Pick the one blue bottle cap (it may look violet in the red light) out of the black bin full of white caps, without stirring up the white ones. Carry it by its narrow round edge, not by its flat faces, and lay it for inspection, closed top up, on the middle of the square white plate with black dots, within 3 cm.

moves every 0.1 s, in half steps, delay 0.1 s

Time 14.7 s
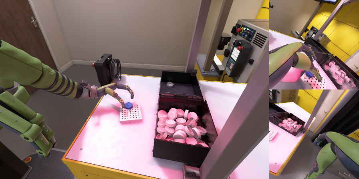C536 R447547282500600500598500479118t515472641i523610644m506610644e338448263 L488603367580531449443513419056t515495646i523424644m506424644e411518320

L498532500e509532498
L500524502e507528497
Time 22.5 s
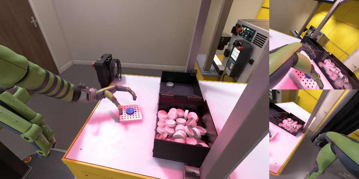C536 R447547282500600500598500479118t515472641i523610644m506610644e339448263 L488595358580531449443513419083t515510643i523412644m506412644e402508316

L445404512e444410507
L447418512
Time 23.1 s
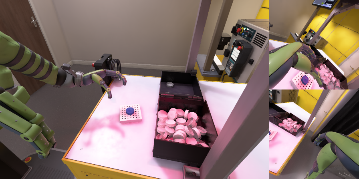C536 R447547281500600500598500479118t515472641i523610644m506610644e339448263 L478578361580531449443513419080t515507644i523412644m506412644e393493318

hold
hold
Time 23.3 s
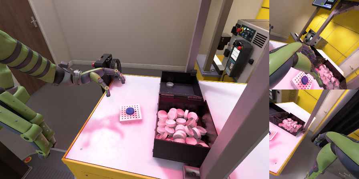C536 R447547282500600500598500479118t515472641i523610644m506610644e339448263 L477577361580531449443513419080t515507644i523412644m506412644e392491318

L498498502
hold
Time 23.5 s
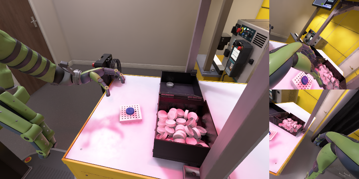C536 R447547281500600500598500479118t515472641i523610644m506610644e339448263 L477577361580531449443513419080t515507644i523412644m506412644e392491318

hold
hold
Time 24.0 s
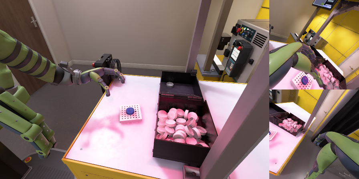C536 R447547282500600500598500479118t515472641i523610644m506610644e339448263 L477577361580531449443513419080t515507644i523412644m506412644e392491318

done
